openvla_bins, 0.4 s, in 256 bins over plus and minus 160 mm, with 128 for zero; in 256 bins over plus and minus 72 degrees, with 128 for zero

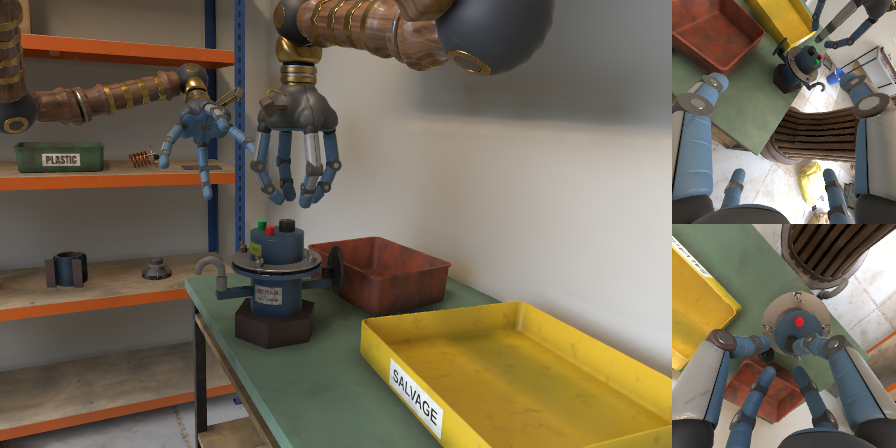R -68 -52 902, -3 98 22, -42 -21 88, 50, tips 0 -39 179, 31 0 179, 0 31 179, -31 0 179. L -273 -142 1190, 33 79 -52, 32 -61 -72, 195, tips 0 110 179, 110 0 179, 0 -110 179, -110 0 179. Base. Camera 401, 4 -97 -22

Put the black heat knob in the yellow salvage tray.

115 131 130 128 128 128 43 128 131 128 126 128 128 128 126 128 130 128 128 128 128 128 128 128 128 255 128 128 128 128 128 128 128 128 128 128 128 128 128 128 128
